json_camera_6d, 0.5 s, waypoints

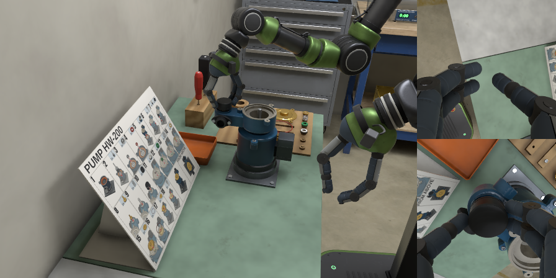R 44 -110 1196, 0 85 52, 86 -27 44, 41, tips 0 -29 145, 12 29 146, -12 29 147. L 227 89 720, -37 89 27, -83 -45 33, 13, tips 0 15 145, 12 -14 147, -12 -15 147. Base. Camera 740, 2 -85 -52
{"right": {"position": [0.044, -0.110, 1.196], "rotation": [-0.511, -0.449, 0.733, 0.860, -0.265, 0.436], "gripper": 0.041, "thumb": [0.000, -0.029, 0.145], "index": [0.012, 0.029, 0.146], "middle": [-0.012, 0.029, 0.147]}, "left": {"position": [0.227, 0.089, 0.720], "rotation": [-0.414, 0.106, -0.904, -0.832, -0.448, 0.329], "gripper": 0.013, "thumb": [0.000, 0.015, 0.145], "index": [0.012, -0.014, 0.147], "middle": [-0.012, -0.015, 0.147]}, "base": [0.000, 0.000, 0.000]}

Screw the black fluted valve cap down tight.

{"right": {"position": [0.045, -0.109, 1.195], "rotation": [-0.994, 0.047, -0.103, -0.113, -0.534, 0.838], "gripper": 0.047, "thumb": [0.000, -0.033, 0.145], "index": [0.012, 0.032, 0.146], "middle": [-0.012, 0.032, 0.147]}, "left": {"position": [0.226, 0.089, 0.720], "rotation": [-0.414, 0.105, -0.904, -0.832, -0.447, 0.329], "gripper": 0.012, "thumb": [0.000, 0.015, 0.144], "index": [0.012, -0.014, 0.147], "middle": [-0.012, -0.016, 0.147]}, "base": [0.000, 0.000, 0.001]}
